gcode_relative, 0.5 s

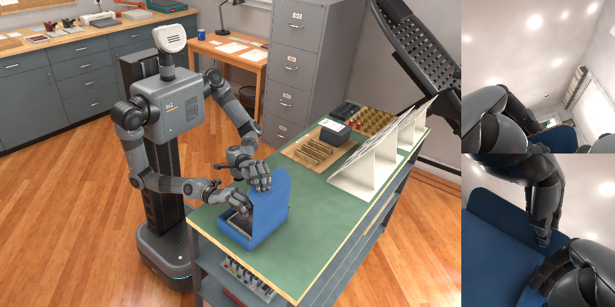R 630 -167 1002, 88 14 -46, 46 -2 89, 28, tips 17 25 124, 25 68 124, 6 69 125, -15 69 121. L 642 -139 1089, 79 -48 -38, -42 2 -91, 0, tips 17 -41 122, 24 -54 126, 6 -53 124, -13 -52 121. Base. Camera 1074 -771 1786, -53 61 -59, 75 67 1

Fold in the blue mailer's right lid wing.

T1 G91 G1 X-36.0 Y-45.5 Z2.1 A8.8 B5.8 C12.9 S28.0
T1 M100 (index) -0.4 1.0 -0.5
T2 G91 G1 X-0.7 Y-0.3 Z-3.9 A-0.4 B-3.9 C0.6 S0.0
M100 (base) -0.2 0.0 0.1
